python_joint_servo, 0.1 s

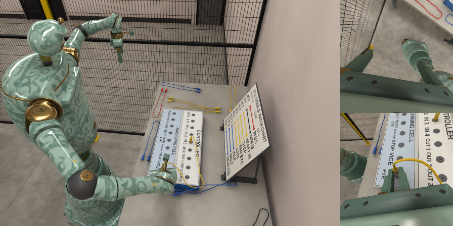R joints 74 59 -96 74 -60 72 -119, 477 -293 96, 0 74 -67, 100 0 0, 12. L joints -9 89 36 127 157 -139 92, 302 407 326, 0 0 -100, 0 -100 0, 110. Torso joints 408. Base. Camera 457 -934 1024, 7 74 -67, 99 -12 -2
right.servo_j([1.293, 1.026, -1.679, 1.294, -1.052, 1.256, -2.080])
right.gripper.move(0.012)
left.servo_j([-0.161, 1.560, 0.628, 2.210, 2.737, -2.428, 1.604])
left.gripper.move(0.110)
torso.move(0.408)
base.move(0.000, 0.000, 0.000)

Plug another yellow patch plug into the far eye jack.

right.servo_j([1.279, 1.020, -1.677, 1.283, -1.048, 1.249, -2.090])
right.gripper.move(0.000)
base.move(0.000, 0.000, 0.001)
